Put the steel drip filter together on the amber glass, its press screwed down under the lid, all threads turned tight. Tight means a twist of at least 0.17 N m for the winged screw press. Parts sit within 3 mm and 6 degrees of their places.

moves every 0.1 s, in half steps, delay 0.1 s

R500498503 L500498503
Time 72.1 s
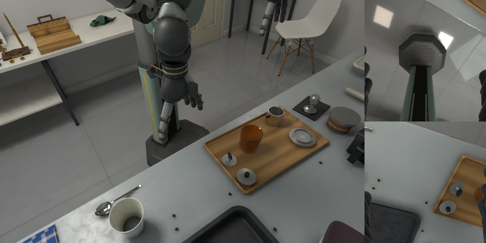C545 R495607364500600501557499582126t500425645i523574647m500574647r477574647e435516405 L581585461500600500443500418126t500576645i523426647m500426647r477426647e580501537

B501497498
B504489493
B509478485
B513467478
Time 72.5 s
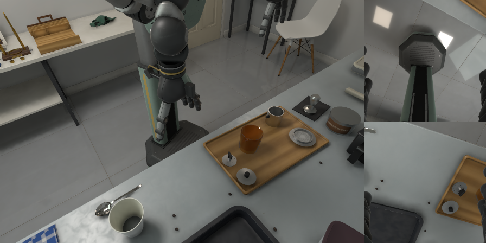C545 R491606360500600500559500581126t500425645i523574647m500574647r477574647e431516401 L578585455500600500441499419126t500576645i523426647m500426647r477426647e579501530

L493502490 B516458472
B518451467
B520446464
B521444463
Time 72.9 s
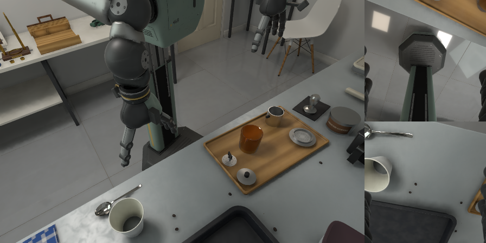C545 R472607340500600501565499576126t500425645i523574647m500574647r477574647e419516390 L567586428500600500435500424126t500576645i523426647m500426647r477426647e575501508

R499494508 B521442462
B519445463
B518451467
B516458471
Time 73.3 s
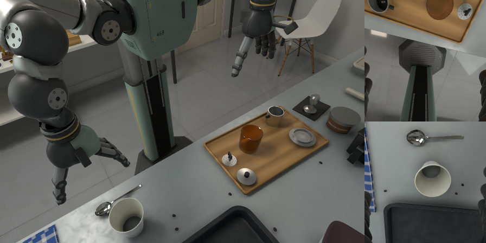C545 R439607315501600501574499567126t500425645i523574647m500574647r477574647e390516370 L544585391500600501426501433126t500576645i523426647m500426647r477426647e562501466

B513465476
B509475483
B506486491
hold
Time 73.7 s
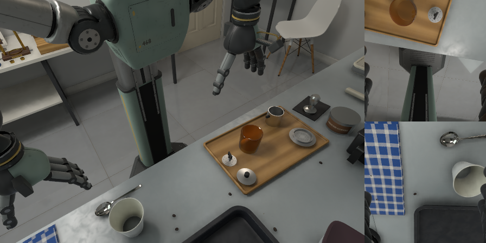C545 R425607306501600501578499563126t500425645i523574647m500574647r477574647e379516363 L534585376500600501422501437126t500576645i523426647m500426647r477426647e555501451

hold
hold
hold
hold
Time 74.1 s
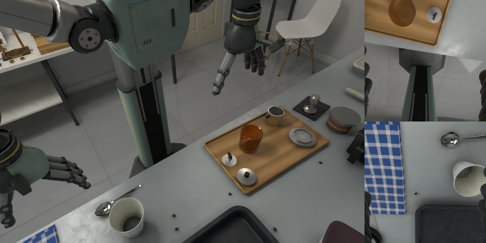C545 R426606307500600500578500563126t500425645i523574647m500574647r477574647e379516363 L535585377500600500422500437126t500576645i523426647m500426647r477426647e555501450

hold
hold
hold
hold
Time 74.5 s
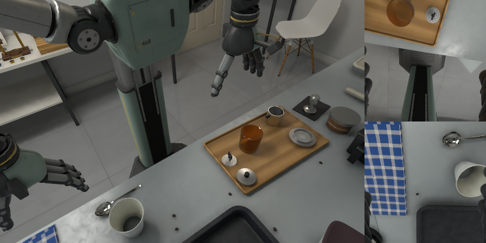C545 R425607306500600501578499563126t500425645i523574647m500574647r477574647e379516363 L534585376500600500422500437126t500576645i523426647m500426647r477426647e555501450

Ri500502499r500502499
R500498503i500509496r500509496
R498500501i500514493r500514493
Ri500522487r500522487 L498500501
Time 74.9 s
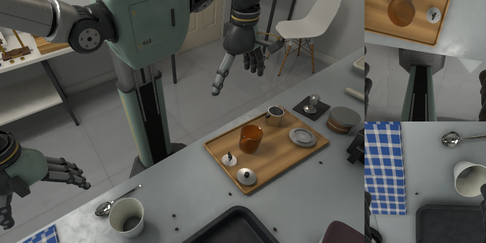C545 R425607307500600501578499563126t500425645i523578645m500574647r477578645e379516363 L534585376500600500422500437126t500576645i523426647m500426647r477426647e555501450

hold
Ri500513491r500513491
Ri500508493r500508493
Ri500506495r500506495
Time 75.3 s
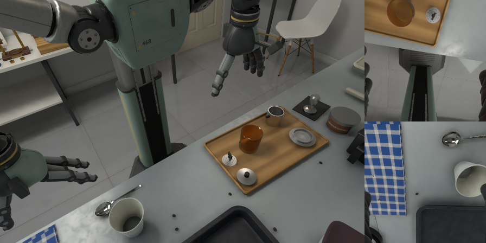C545 R425607306500600501578499563126t500424645i523598633m500574647r477598633e379516363 L534585376500600500422500437126t500576645i523426647m500426647r477426647e555501450

hold
R504502509503510493500i500502499r500502499e498500501 L509500506t500497500i500503500m500503500r500503500
R516510523507528483500e476514508 L530506508t500493500i500507500m500507500r500507500
R534520537516550471500e451550501 L555522512500498500500t500490500i500509500m500509500r500509500
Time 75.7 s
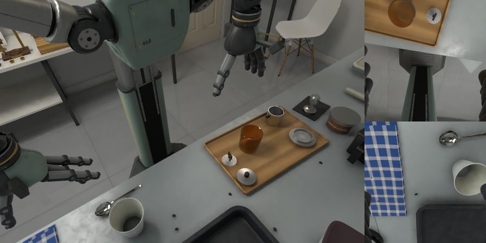C545 R427608308506600503583493555126t500424645i523603628m500574647r477603628e376517364 L537586376500600500422500437125t500573645i523430647m500430647r477430647e556501451

R558532542528568460500e434592491 L578546515500494500500t500489500i500510500m500510500r500510500
R575534539539576455500e435618485 L586562517500492500500t500490500i500510500m500510500r500510500
R585528540547574456500 L588570516500492500500t500492500i500511500m500511500r500511500
R586516541553566461500 L582568515497490500500t500494500i500504500m500504500r500504500
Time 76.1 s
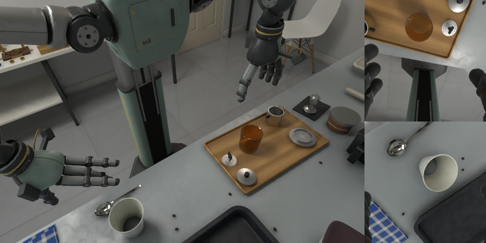C545 R440614316537592515592462508126t500424645i523603629m500574647r477603629e366533362 L552596379500600501425500434103t500562645i523441647m500441647r477441647e564506452

R582504542554554469500 L569560514497490500500t500495500i500504500m500504500r500504500
R575496539550544474500 L559550514500492500500t500501500i500501500m500501500r500501500
R576488544554542473500e497626492 L562554514500490500500t500497501i500506500m500506500r500506500
R590476549568542471500e508630494 L571564513499488498500t500502499i500501500m500501500r500501500e537548500
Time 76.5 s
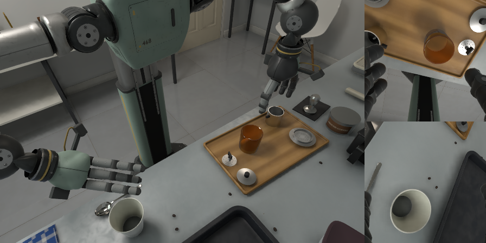C545 R459614324564572528575451456126t500424645i523603629m500574647r477603629e360558360 L567610382499600501430500429095t500558646i523445647m500445647r477445647e573513454

R603464557583538472500e525628494 L581576513499488498500t500497499i500502500m500502500r500502500e544562500
R605450563590528474500 L587582514499488498500t500497500i500501500m500501500r500501500e547574500
R596444561584518479500 L585584515499488498500t500488500i500506500m500506500r500506500e543576501
R571450550565508485500 L582584515498488501500t500499500i500500499m500500499r500500499e538576502
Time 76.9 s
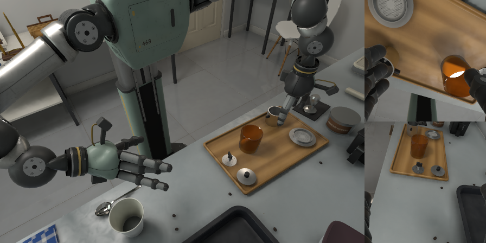C545 R483603338584532545551485415126t500424645i523603629m500574647r477603629e368593359 L587629384500600501437500422088t500554646i523449647m500449647r477449647e584530455

R542462534542502490500 L578582515498490501500t500500499i500498500m500498500r500498500e532574499
R517480517521500495500 L573584516499492498500i500497500m500497500r500497500e524570495
R503494508 L563580512e517570493
L543564508499498498500e510560490
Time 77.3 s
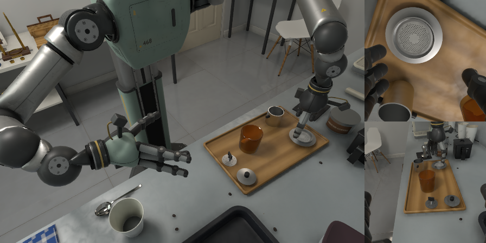C545 R488598342585519549550500413126t500424645i523603629m500574647r477603629e372601359 L603648387500600500442500419089t500554645i523448647m500448647r477448647e590545455

L522542506
L508518504
hold
hold
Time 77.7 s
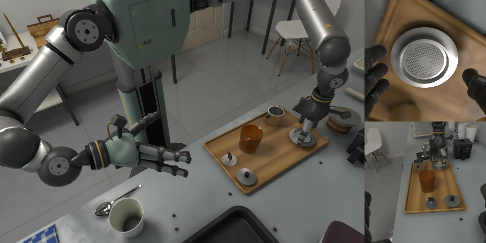C545 R488598342585519549550500413126t500424645i523603629m500574647r477603629e372601359 L606653388500600500442500418089t500554645i523448647m500448647r477448647e591550455

hold
L501498502
hold
hold
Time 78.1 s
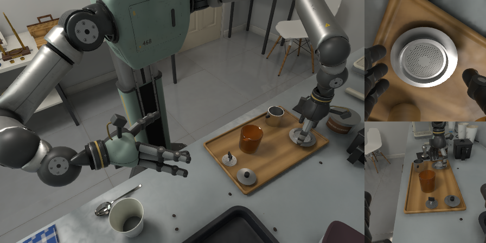C545 R488598342585519549550500413126t500424645i523603629m500574647r477603629e372601359 L606653388500600500442500418089t500554645i523448647m500448647r477448647e591550455

R499498506
hold
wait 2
L504506505t500495500i500502500m500502500r500502500
L507514507t500493500i500505500m500505500r500505500
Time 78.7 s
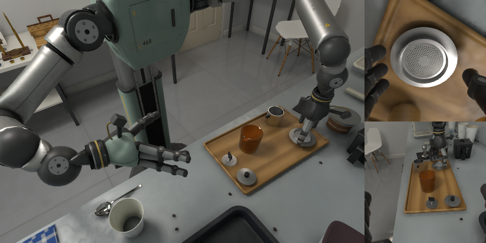C545 R488598342585519549550500413126t500424645i523603629m500574647r477603629e372601359 L606653388500600500442500418089t500554645i523448647m500448647r477448647e591550455

L506516505
L502514503t500497500i500505500m500505500r500505500
L500510503i500505500m500505500r500505500
Lt500499500i500505500m500505500r500505500
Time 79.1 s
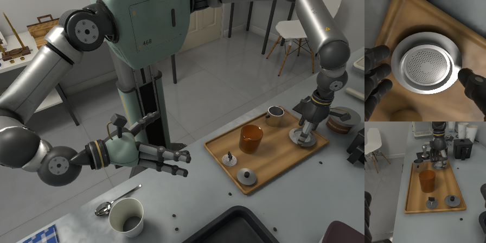C545 R488598342585519549550500413126t500424645i523603629m500574647r477603629e372601359 L607657388500600500442500418078t500549645i523453647m500453647r477453647e591552454

L500500503t500498500i500505500m500505500r500505500
Lt500497500i500505500m500505500r500505500
Lt500496500i500505500m500505500r500505500
Lt500496500i500505500m500505500r500505500
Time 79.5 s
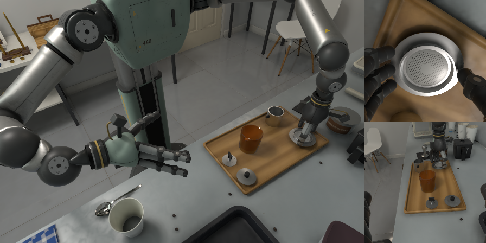C545 R488598342585519549550500413126t500424645i523603629m500574647r477603629e372601359 L607657388500600500442500418071t500547645i523459647m500458647r477459647e591552454

Lt500495500i500505500m500499500r500505500
Lt500499500i500505500m500499500r500505500
Li500501500r500501500
Lt500495500i500503500m500503500r500503500
Lt500489499i500505499m500506499r500505499
Lt500485499i500507499m500508500r500507499
hold
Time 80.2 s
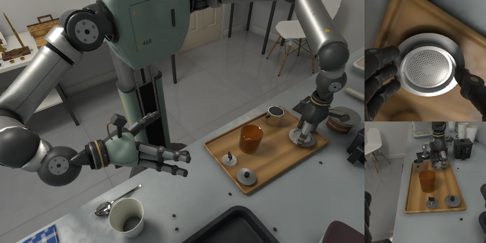C545 R488598342585519549550500413126t500424645i523603629m500574647r477603629e372601359 L607657388500600500442500418067t500544645i523462647m500459647r477462647e591552454

Lt500485499i500508499m500508500r500508499
Lm500508499
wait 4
L499500506
hold
hold
hold
L495474504
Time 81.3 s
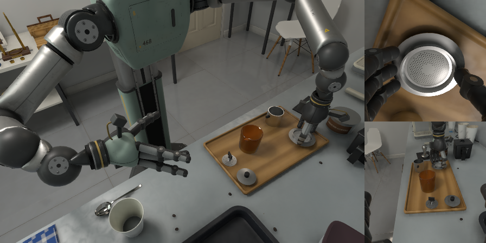C545 R488598342585519549550500413126t500424645i523603629m500574647r477603629e372601359 L607657388500600500442500418067t500544645i523462647m500459647r477462647e591552454

L487444502
L463418497
L435410495
L410416491
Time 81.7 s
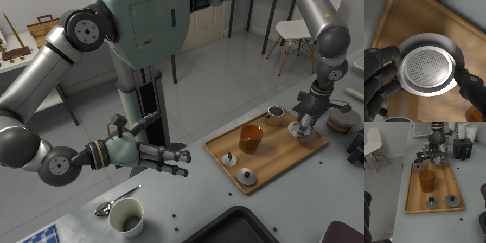C545 R488598342585519549550500413126t500424645i523603629m500574647r477603629e372601359 L599642388500600500442500418067t500544645i523462647m500459647r477462647e591543457

L395432487
R500498503 L386452486
L383468486e473476466
L379486486e461468457
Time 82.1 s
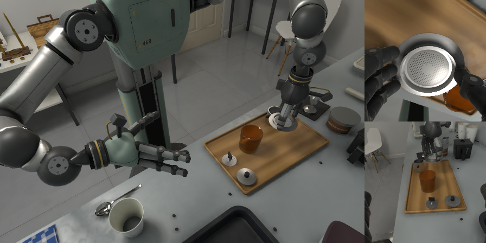C545 R488598342585519549550500413126t500424645i523603629m500574647r477603629e372601359 L578631384500600500442500418067t500544645i523462647m500459647r477462647e588538456

L383502488501500502500e460478452
L413518492
L452524495
L481518501
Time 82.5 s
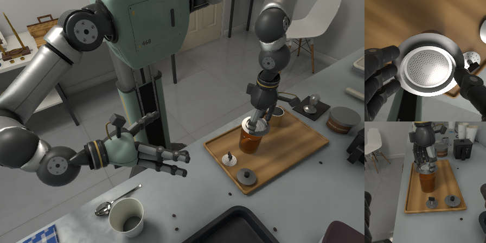C545 R488598342585519549550500413126t500424645i523603629m500574647r477603629e372601359 L557633381500600500442501418067t500544645i523462647m500459647r477462647e581534447

hold
hold
L500498503
hold
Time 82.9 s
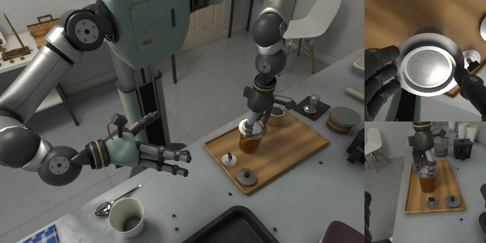C545 R488598342585519549550500413126t500424645i523603629m500574647r477603629e372601359 L556635381500600500442500418067t500544645i523462647m500459647r477462647e581535446

hold
L501500502
L502504499
L502508499
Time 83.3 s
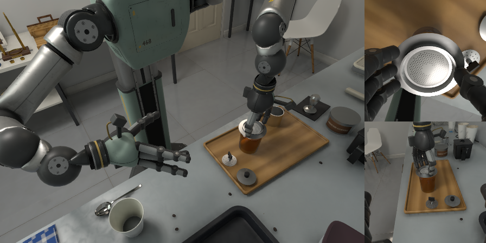C545 R488598342585519549550500413126t500424645i523603629m500574647r477603629e372601359 L556635381500600500442500418067t500544645i523462647m500459647r477462647e581535445

L500506500
L500504503
L498502504
L500504503
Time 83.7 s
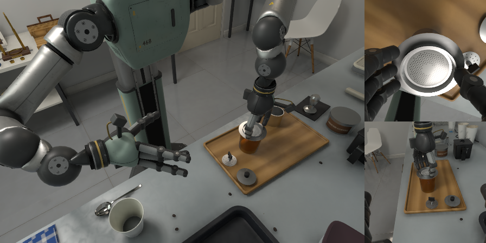C545 R488598342585519549550500413126t500424645i523603629m500574647r477603629e372601359 L556637380500600500442500418067t500544645i523462647m500459647r477462647e581536445

L500504503
L501506504
L501506504
L500504503
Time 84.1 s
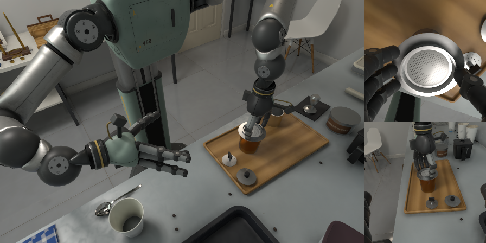C545 R488598342585519549550500413126t500424645i523603629m500574647r477603629e372601359 L556638380500600500442500418067t500544645i523462647m500459647r477462647e581537444

L501502502
L500502503
hold
hold
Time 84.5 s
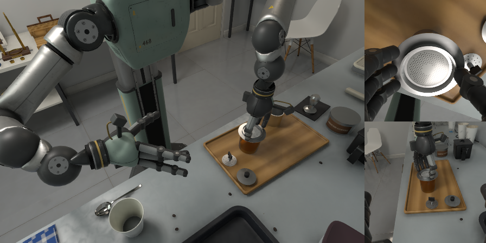C545 R488598342585519549550500413126t500424645i523603629m500574647r477603629e372601359 L556639380500600500442500418067t500543645i523462647m500459647r477462647e581538444

Li500505499r500505499
Lt500490500i500502501m500505500r500502501
Lt500504504i500483503m500494503r500483503
Lt500519504i500464499m500482503r500461498
Lt500530501i500448489m500476501r500447488
Lt500528497i500457485m500472498r500458485
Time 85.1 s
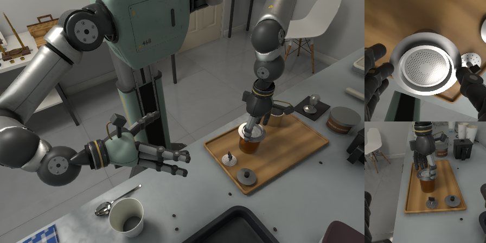C545 R488598342585519549550500413126t500424645i523603629m500574647r477603629e372601359 L556638380500600500442500418085t500552649i523438649m500449650r477437649e581537444

L502500503t500516497r500476487
Lt500509497i500487491r500487491
Lt500506498i500491493r500490493
Lt500503498i500493494
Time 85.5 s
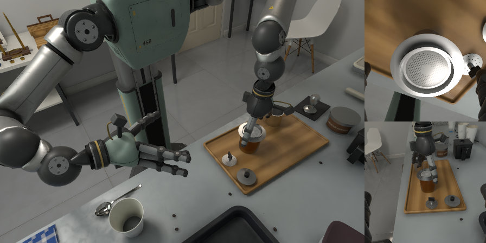C545 R488598342585519549550500413126t500424645i523603629m500574647r477603629e372601359 L556639380500600500442500418126t500573646i523403634m500427647r477402633e581538444

L504488505500498500500t500498499m500503499
L506472508500494500500t500493500m500507500
L517464520500484500500t500490500m500510500
L530466535500470500500t500489500m500510500
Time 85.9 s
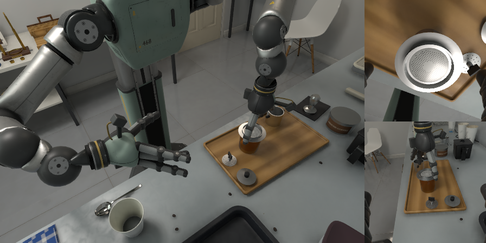C545 R488598342585519549550500413126t500424645i523603629m500574647r477603629e372601359 L557634382500600500447500415117t500569645i523397629m500434647r477398630e582535447

L540478545500460500500t500491499m500510499
L544490547500454500500t500492499m500510499
L544502547500450500500t500494500m500510500
L543506543500448500500t500494500m500505500
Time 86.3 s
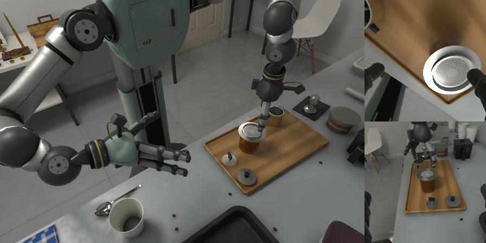C545 R488598342585519549550500413126t500424645i523603629m500574647r477603629e372601359 L567632391500600500478500402094t500559645i523397629m500446646r477398630e588536458

L540510542500450500500t500493500m500505500e521508539
L539514543500450500500t500492500m500504500e514496537
L542516544500450500500t500501500i500501500m500505500e514496539
L542518544500454500500i500500499m500501500
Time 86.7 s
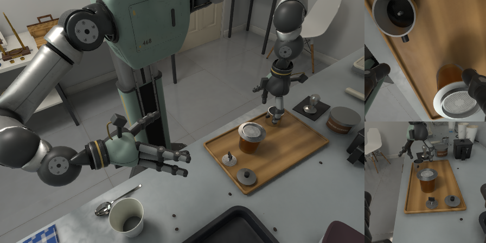C545 R488598342585519549550500413126t500424645i523603629m500574647r477603629e372601359 L574634399500600500512500401084t500553645i523397629m500451647r477398630e592536465

L543522546500458500500t500501500i500499500m500501500
L544528547500464500500t500495500
L538526539500476500500t500495500m500505500
L524522527500490500500t500498500m500501500
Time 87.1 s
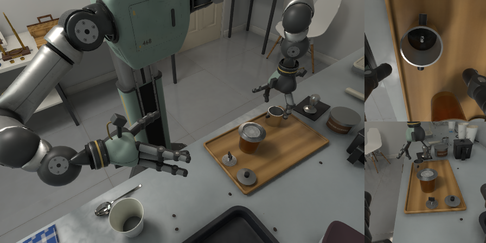C545 R488598342585519549550500413126t500424645i523603629m500574647r477603629e372601359 L584640409500600500541500409081t500552645i523397629m500453647r477398630e597541476

L511512512t500497500m500499500
L502504506
hold
hold
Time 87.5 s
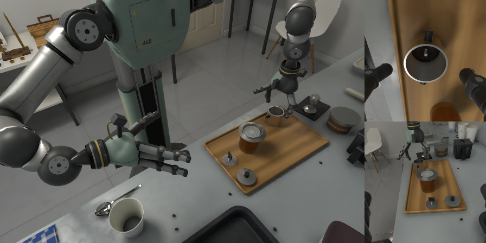C545 R488598342585519549550500413126t500424645i523603629m500574647r477603629e372601359 L586642410500600500542500409079t500550645i523397629m500453647r477398630e597542478

L501510502t500500499m500501500
L502524503t500497500m500504500
L502528503t500496500m500505500
L501524502t500496500m500505500
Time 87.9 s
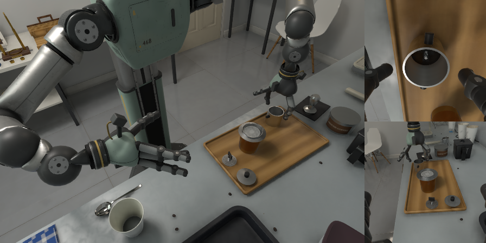C545 R488598342585519549550500413126t500424645i523603629m500574647r477603629e372601359 L586646411500600500542500409076t500549645i523397629m500455647r477398630e597543477

L500516500t500497500m500505500
L500510503t500497500m500505500
Lm500505500
Lt500496500m500505500
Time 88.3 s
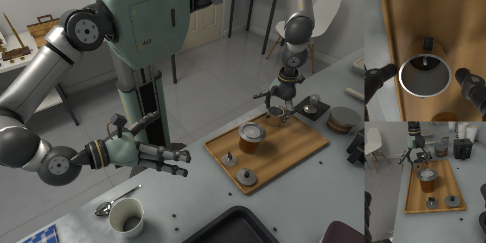C545 R488598342585519549550500413126t500424645i523603629m500574647r477603629e372601359 L586649410500600500542500409067t500545645i523397629m500460647r477398630e598546476

Lt500495500m500505500
Lm500505500
Lt500495500m500505500
Lt500495500m500505500
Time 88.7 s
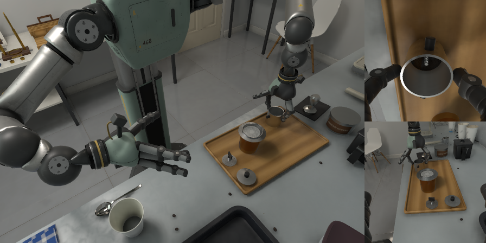C545 R488598342585519549550500413126t500424645i523603629m500574647r477603629e372601359 L586649410500600500542500409056t500540645i523397629m500466647r477398630e598546476

Lt500499500m500501500
Lt500495499i500502502m500509498r500500499
Lt500489498i500505504m500518495r500503503
Lt500484497i500506505m500524493r500506505
L498494501i500506505r500507505
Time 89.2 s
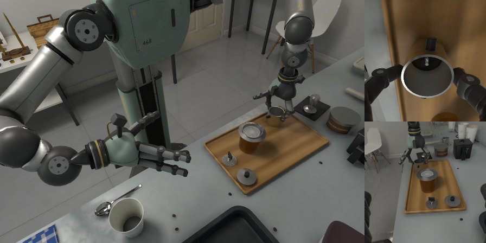C545 R488598342585519549550500413126t500424645i523603629m500574647r477603629e372601359 L586649410500600500542500409053t500539645i523400631m500468646r477401633e598546476

L497474500500496500500t500483497i500506505m500524494r500507505
L492448496500490500500i500506505r500507505e494472502
L478424484500474500500i500507505r500507504e487460489
L463408470500456500500i500507504r500507504e480452475
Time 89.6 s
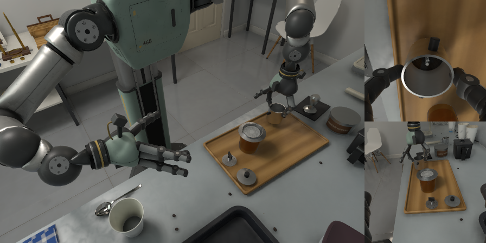C545 R489598342585519549550500413126t500424645i523603629m500574647r477603629e372601359 L585642409500600500547500412052t500538645i523407637m500469646r477409639e597543477

L448414456501446502500i500507504r500505503e468442456
L439428446501440502500i500507504r500506503e459442440
L433444438500438500500i500507504e455450431
L426458432500438500500e455470424
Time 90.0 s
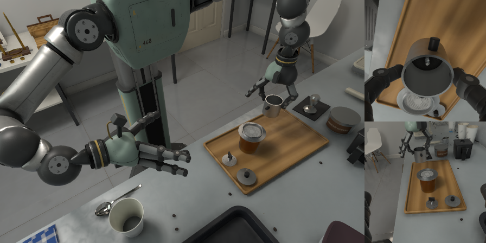C545 R488598342585519549550500413126t500424645i523603629m500574647r477603629e372601359 L572623396500600500582500443052t500538645i523416643m500469646r477418643e589529465

L421476429500444500500i500504502r500504502e453488418
L422492430500454503500e446488418
L445510448498474501500e458494439
L470522472500490500500e479508461
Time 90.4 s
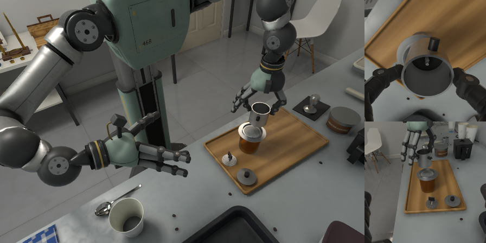C545 R488598342585519549550500413126t500424645i523603629m500574647r477603629e372601359 L556621381500600500596500473052t500538645i523420644m500469646r477421645e579526450

L487518492498498501500i500502501r500501500e493512480
hold
hold
hold
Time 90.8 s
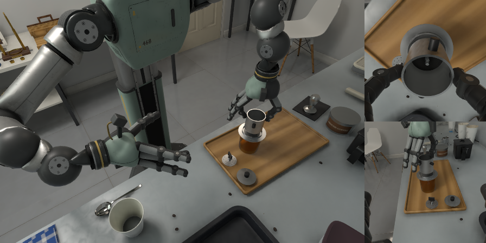C545 R488598342585519549550500413126t500424645i523603629m500574647r477603629e372601359 L555624380500600500597500474052t500538645i523421645m500469646r477423645e578527447

hold
hold
L501502502
L501506502
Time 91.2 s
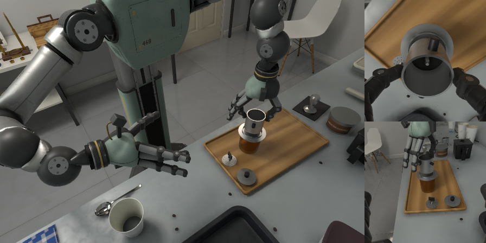C545 R488598342585519549550500413126t500424645i523603629m500574647r477603629e372601359 L555624380500600499596500474052t500538645i523422645m500469646r477423645e578527447

L500508503
L500508503
L500508503
L500508503
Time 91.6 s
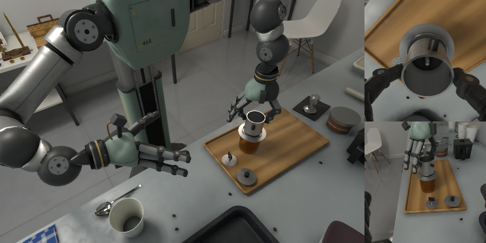C545 R488598342585519549550500413126t500424645i523603629m500574647r477603629e372601359 L555626380500600499596500474052t500538645i523422645m500469646r477423645e578528447

L500508503
L501506504
L501506504
L501504504
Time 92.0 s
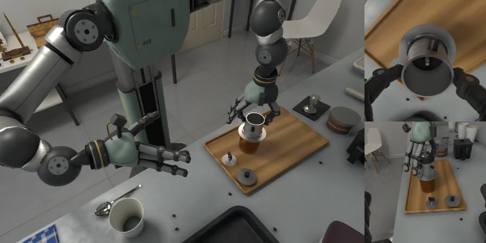C545 R488598342585519549550500413126t500424645i523603629m500574647r477603629e372601359 L555628380500600499596500474052t500538645i523422645m500469646r477423645e578529446

L501502504
L500500503
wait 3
L501500504t500490499m500514497
Lt500498500m500503500
Lt500501500m500499500
hold
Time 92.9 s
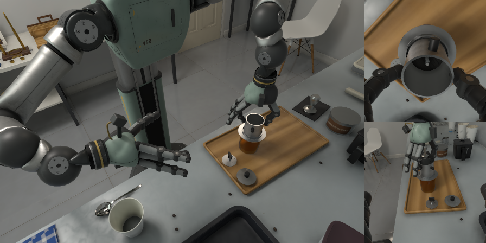C545 R488598342585519549550500413126t500424645i523603629m500574647r477603629e372601359 L555628380500600499596500474054t500539645i523422645m500467647r477423645e578530446

L500498503t500501500
L500494503t500501500m500499500
L500484503t500504500m500496500
L501476504t500507500i500489494m500490500r500489494
L501482504t500506500i500483490m500492500r500483491
